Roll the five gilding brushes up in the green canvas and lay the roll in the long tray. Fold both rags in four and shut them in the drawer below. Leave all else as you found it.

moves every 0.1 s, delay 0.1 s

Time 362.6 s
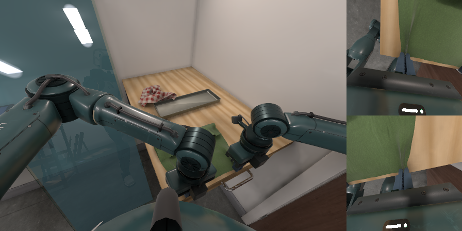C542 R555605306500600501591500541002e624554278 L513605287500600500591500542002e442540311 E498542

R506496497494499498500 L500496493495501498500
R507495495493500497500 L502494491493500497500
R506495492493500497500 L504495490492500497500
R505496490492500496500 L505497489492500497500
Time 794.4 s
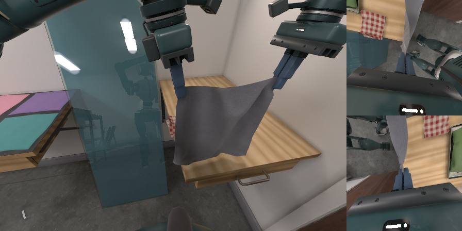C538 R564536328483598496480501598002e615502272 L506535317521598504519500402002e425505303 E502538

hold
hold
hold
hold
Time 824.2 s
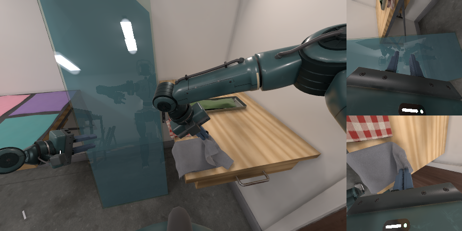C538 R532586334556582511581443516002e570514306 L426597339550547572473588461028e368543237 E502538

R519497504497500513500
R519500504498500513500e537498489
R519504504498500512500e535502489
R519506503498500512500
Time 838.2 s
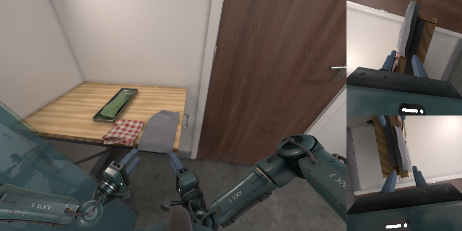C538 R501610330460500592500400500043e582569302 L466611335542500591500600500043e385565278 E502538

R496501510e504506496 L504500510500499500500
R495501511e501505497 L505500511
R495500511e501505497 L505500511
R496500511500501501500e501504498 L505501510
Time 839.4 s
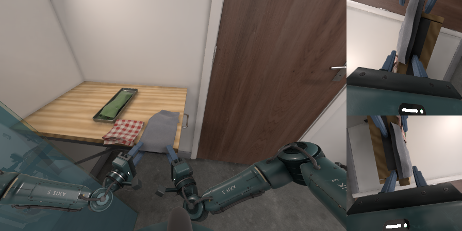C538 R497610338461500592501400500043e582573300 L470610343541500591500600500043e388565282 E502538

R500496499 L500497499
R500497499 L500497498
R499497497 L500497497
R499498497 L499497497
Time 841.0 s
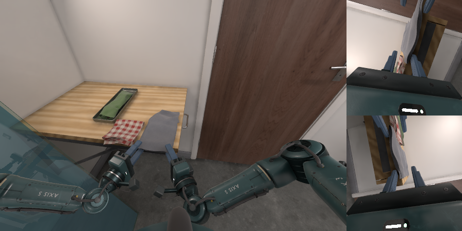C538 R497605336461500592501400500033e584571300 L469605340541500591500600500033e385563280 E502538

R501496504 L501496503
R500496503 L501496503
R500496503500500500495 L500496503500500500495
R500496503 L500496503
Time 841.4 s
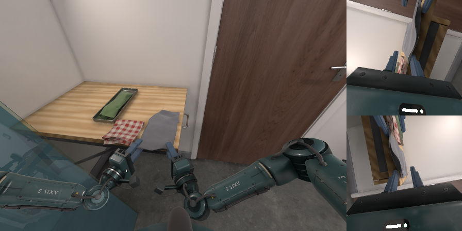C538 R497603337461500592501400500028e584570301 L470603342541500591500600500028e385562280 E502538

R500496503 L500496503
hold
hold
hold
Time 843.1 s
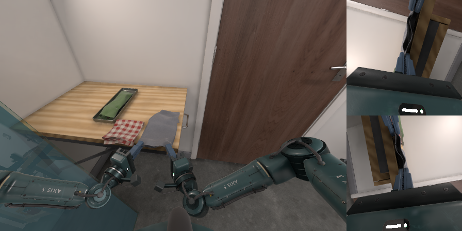C538 R497605339461500592501400500003e583570301 L470605343541500591500600500003e386563281 E502538

hold
L500500500500500500504
R500500500500500500504
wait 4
R501497499497500500500 L500496499497500501500
R502492498494500500500 L500492498494500501500
R503487496490499501500 L501487496490500501500
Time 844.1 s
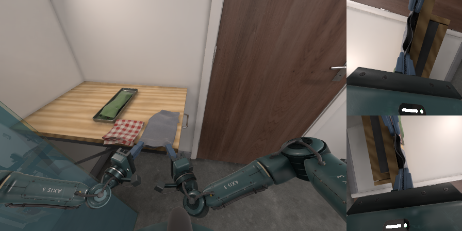C538 R497604339461502592501400503003e585568301 L470604343541503591499600497003e385562280 E502538

R503484495488499502500 L502484494488500502500
R503482495487500502500 L501481494486500502500e492476497
R501482495486500502500 L500481495486500502500
R500481495486500502500e507479503 L500481496486501502500
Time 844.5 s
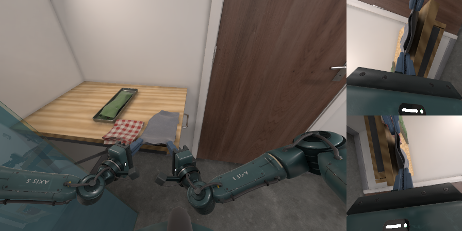C538 R498597337460517590503402520003e590561301 L471597341541520589497598480003e381552279 E502538

R499481496486500502500e506476504 L500481496486501502500
R499481496486500502500 L499481495486500502500
R499481495486500502500 L499482495486499503500
R499480495486500502500 L499481495486500502500
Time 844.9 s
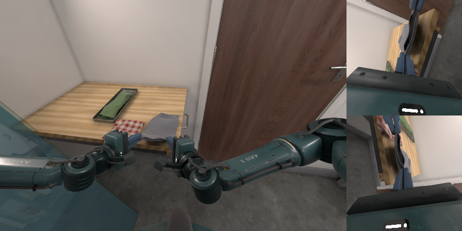C538 R498589335459534585506408540003e592552303 L470589339540538583494592461003e379542277 E502538

R500480496486500502500 L499480496486500502500
R500479497486500502500 L499479496486500502500
R500478497487500502500 L500478497486500502500
R500477497487500502500e505474499 L500478497486500502500e501485498
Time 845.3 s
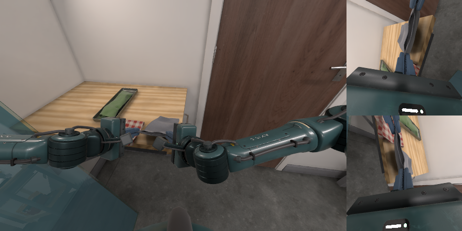C538 R498580333458549576508418557003e595543302 L470580337539555574491582444003e379531276 E502538

R499477497487500502500e504473498 L499477497486500502500e505472498
R499477497487500502500 L499478496486499502500
R500477497487500502500 L499476497487499502500
R500478497486500502500 L500478496487500502500
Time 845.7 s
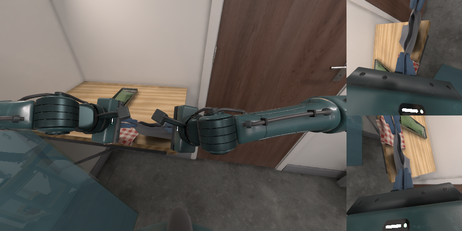C538 R498570332456561566511430571003e597533301 L470570336537569562490570429003e381521275 E502538

R499478497487500501500 L499477497487500502500
R500476497488500501500 L500476498488500502500
R500476498489500502500 L500476498489500501500
R500476500490500502500 L501476499490500501500
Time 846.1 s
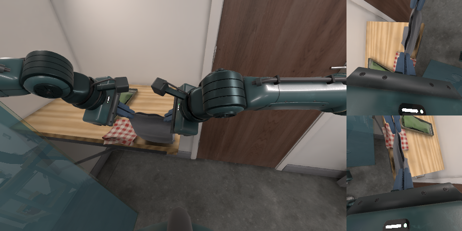C538 R497560330454571554512444582003e597527300 L470560335535580549488556418003e383514275 E502538

R500476500491500501500 L501475500490500501500e510484504
R500476500491499501500 L500475500490500502500
R500476500491500501500 L500476500490500502500
R500476500490500502500e496489499 L500476500491500501500
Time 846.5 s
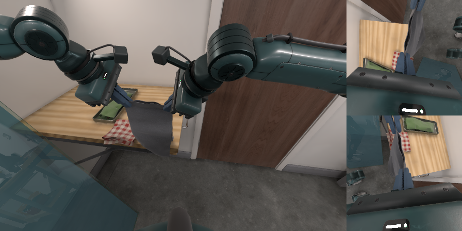C538 R498550331453576544513456589003e596522299 L470550335533587537487543411003e387508277 E502538

R500477500491500502500e496487498 L500477500491500501500
R500481500493500501500e496490499 L500481500493500501500
R500485500495500501500e495495501 L500486500495500501500
R499492500497500500500 L500493500
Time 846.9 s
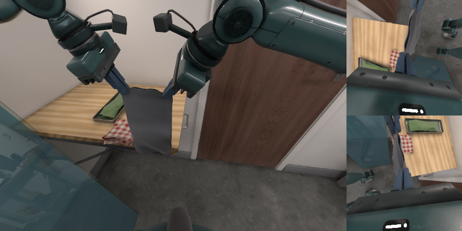C538 R497541331451580535514467594003e595518299 L470541334532591527486533407003e391505279 E502538

R500498500
L500500500499500500500
hold
hold
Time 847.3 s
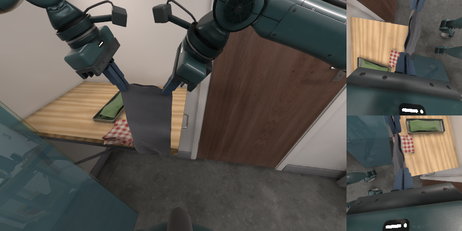C538 R497540330451581534513469594003e594518299 L470540334532591525486531406003e391504280 E502538

hold
hold
hold
hold
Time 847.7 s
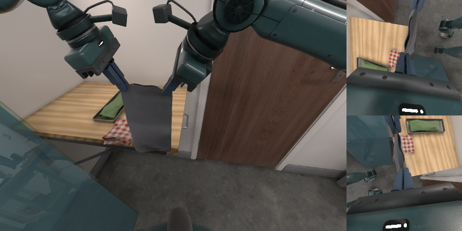C538 R497540330451581534514469594003e594518299 L470540334532591525486531406003e391504280 E502538

hold
hold
hold
hold
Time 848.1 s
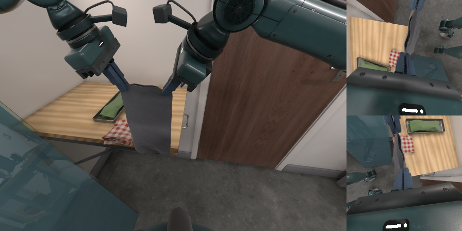C538 R497540330451581534514469594003e594518299 L470540334532591525486531406003e391504280 E502538

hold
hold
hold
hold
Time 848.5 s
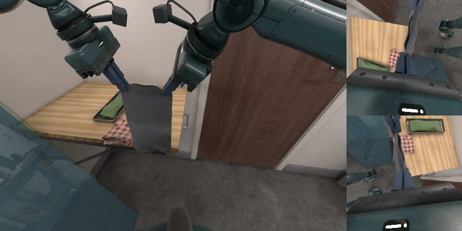C538 R497540330451581534514469594003e594518299 L470540334532591525486531406003e391504280 E502538

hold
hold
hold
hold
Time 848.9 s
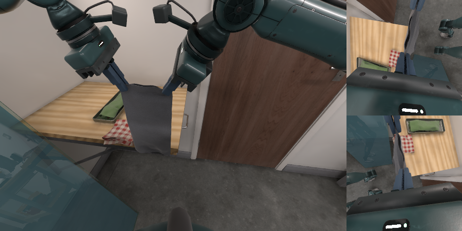C538 R497540330451581534514469594003e594518299 L470540334532591525486531406003e391504280 E502538

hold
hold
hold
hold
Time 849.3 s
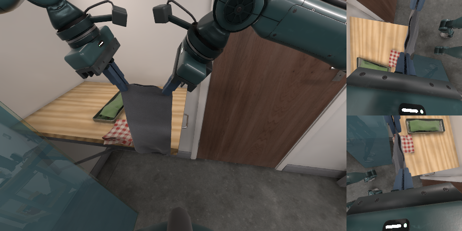C538 R497540330451581534514469594003e594518299 L470540334532591525486531406003e391504280 E502538

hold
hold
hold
R500503500499500501500 L501503500
R501508501 L501508501
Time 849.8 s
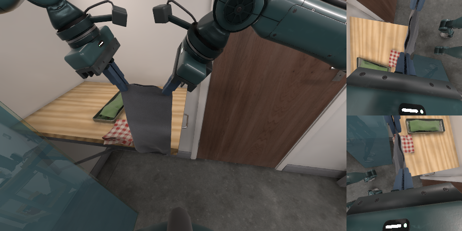C538 R497540330451581533514469594003e595519299 L470540334532591525486531406003e391505280 E502538

R502513501498500500500 L502513502499500500500
R502516502498500500500 L502516502498499500500
R502517503498500500500 L502518502497500500500
R503517503498500501500 L502518503498500501500
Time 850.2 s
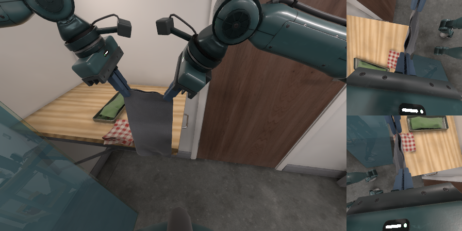C538 R498547331451581531514472595003e596522300 L471547335532592523486528405003e392507282 E502538

R503516506498500501500 L502516506498500501500e504501505
R502515509498500500500 L502514508498500500500
R501514510497500500500 L502514510498500500500
R501514510 L501514511498500500500
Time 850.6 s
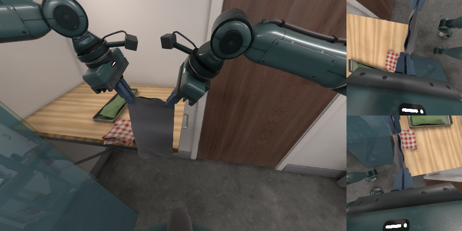C538 R499553334450582529514475596003e596527300 L472553338531593520486526404003e393508284 E502538

R502515510498500500500 L502514511498500500500
R502514511498501500500 L502514511498500500500
R502512513498501501500 L502513512498500501500
R502510514 L502510514
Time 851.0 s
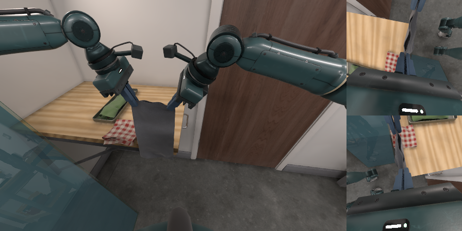C538 R500558339450582527515478596003e596530301 L472559343531594518486523404003e396510288 E502538

R503509515499500500500e499503501 L502509515499500500500
R502509515499500500500 L502509515499500500500
R502509515498500500500 L502509515498500500500
R502509514 L502509515e510501509
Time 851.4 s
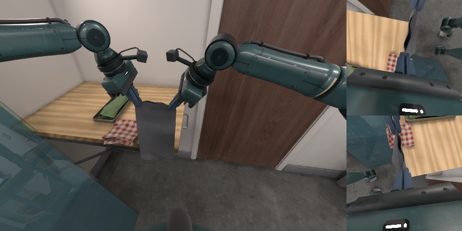C538 R501563346450583525515480597003e595532302 L473562350530594516486521403003e400512293 E502538

R502509515499500500500 L502509515499499500500
R502509515499500500500 L502509514
R502509515 L503509515499500500500
R502509515499500501500 L503509515
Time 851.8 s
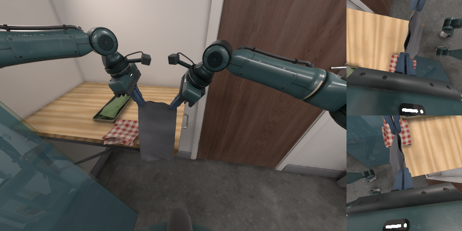C538 R502566352450583524515481597003e593535303 L474567356530594514486519403003e403513296 E502538

R502509515499500501500 L503508515499500500500
R503508515499500500500 L502508515499500501500
R503507516 L502507516
R503505517 L503506517
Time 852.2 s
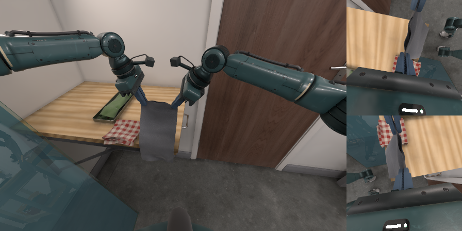C538 R503570358449583522514483597003e591538304 L475570362529595513486518403003e408516300 E502538

R502504517 L503505517
R502505517 L503505517
R503506517 L502505517e513503507
R503505517 L502505517e514503507
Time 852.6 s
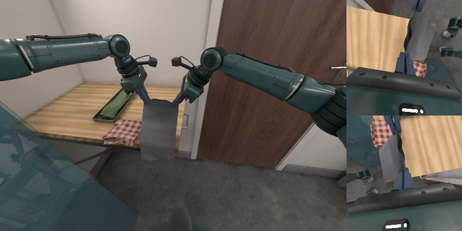C538 R504572366450583522515483597003e588539306 L476572370529595513486517403003e413518304 E502538

R502505517 L503505517e514506508
R502505516 L503505517e514506507
R502505513 L502504514
R502503510 L501503510
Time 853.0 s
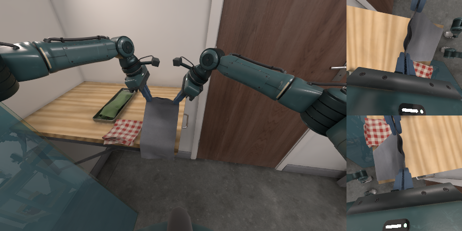C538 R505574372450583522515483597003e584540307 L477574376529595513486518403003e419520307 E502538

hold
hold
R500500500 L500500500
hold
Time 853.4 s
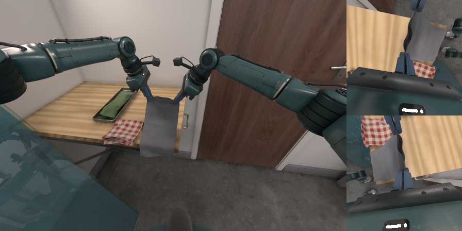C538 R505574374450583523515482597003e583540307 L477574378529595513486518403003e420521308 E502538

hold
hold
hold
hold
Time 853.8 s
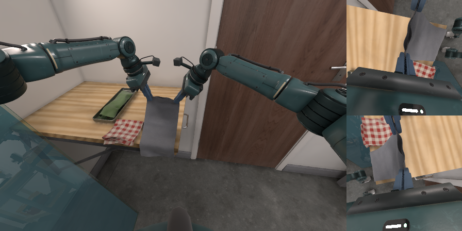C538 R505574374450583523515482597003e583540307 L477574378529595513486518403003e420521308 E502538

hold
hold
hold
hold
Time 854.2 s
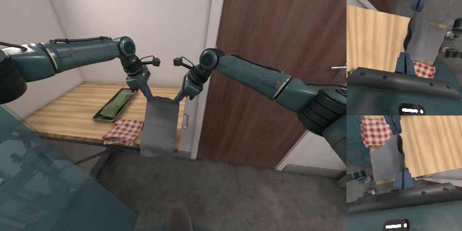C538 R505574374450583523515482597003e583540307 L477574378529595513486518403003e420521308 E502538

hold
hold
R501500502 L500500501
R501500503 L500500503
R501500505 L501500505
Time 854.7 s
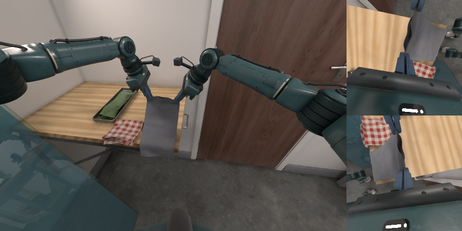C538 R505574374450583523515482597003e583540307 L477574378529595513486518403003e421521308 E502538

R501500506 L502500507499500499500
R501500507499500500500 L502500507
R501500507 L501500507
R501500508 L501500507
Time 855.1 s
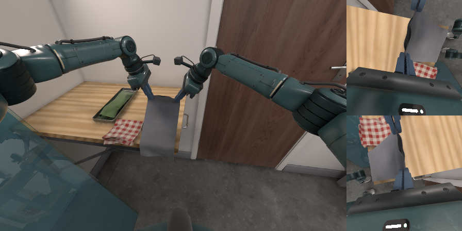C538 R505574377450584522514483598003e580540308 L478574381530595512486517402003e424522309 E502538

R502500507 L501500507
R501500506 L501500506
R500500504 L501500504
L500500502
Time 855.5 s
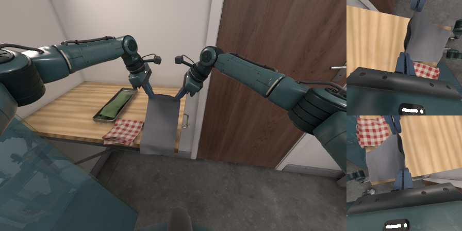C538 R506574379450584522515483597003e578540309 L478574383530595512486517402003e427523310 E502538

hold
hold
hold
hold
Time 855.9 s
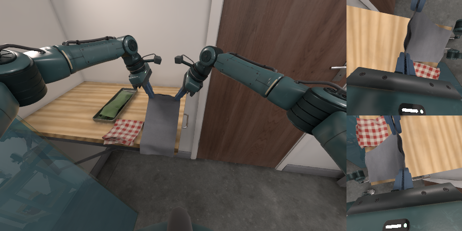C538 R506574380450584522515483597003e578540309 L478574384530595512486517402003e427523310 E502538

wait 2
R501499502 L500499502
R501499504 L500499504
R500499505 L501499505
R501499506 L501499506
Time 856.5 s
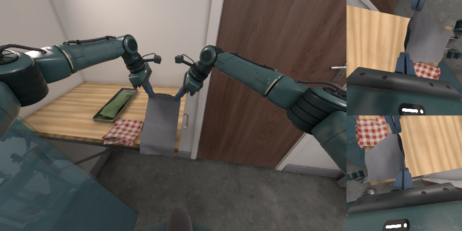C538 R506574381450584522515483597003e577540309 L478574385530595512486517402003e429524311 E502538

R501498507 L501498507
R501498507501499500500 L501498507500500501500
R500498506 L502499506
R501499505 L501499505
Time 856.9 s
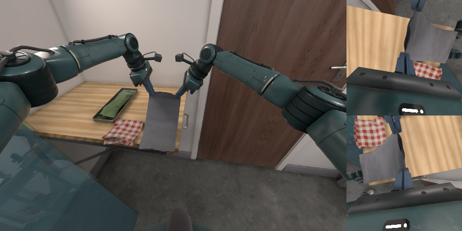C538 R507573383449583522514482597003e575539309 L479573387530595512486517402003e434525312 E502538

hold
hold
hold
R500500500
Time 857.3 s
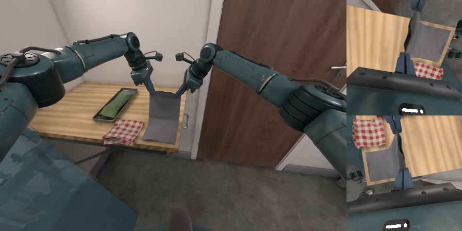C538 R507573384449583522514482597003e574539309 L479573388529595512486517402003e435525312 E502538

hold
hold
R500499499e501496500 L500499499
R499496496 L499496496
R499492493 L499492493
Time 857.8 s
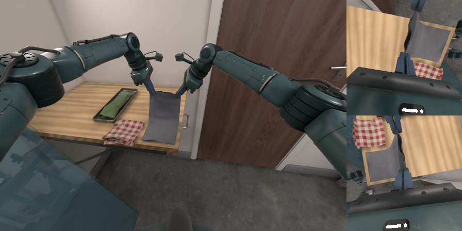C538 R507573384449583522514482597003e575539309 L479573388529595512486517402003e434525312 E502538

R498487488 L498487488
R498482485 L498483484
R498481483499500500500 L497481482
R497481482 L497481482e483484489
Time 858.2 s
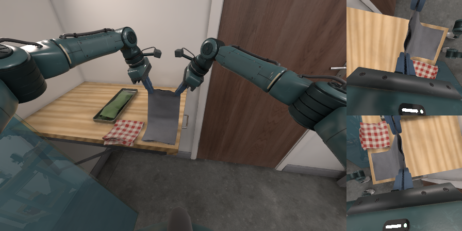C538 R506567378450583522514482597003e579536308 L478567382529595513486517403003e426520309 E502538

R497481482e510488496 L497481483
R497481482 L498481483
R498480483500501500500 L498480482
R497482483 L497481483
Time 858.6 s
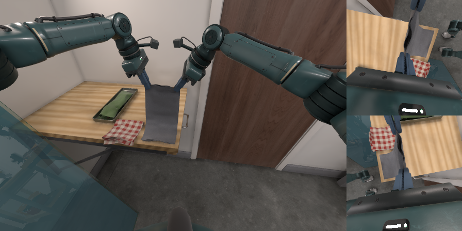C538 R505559371450583522514483597003e582532307 L477559375529595513486517403003e422514306 E502538

R497483482500500499500 L497483482501501499500
R497484480501500499500 L497485480
R497485479502500500500 L497486479502500500500
R497486479502500500500 L497486479502500500500
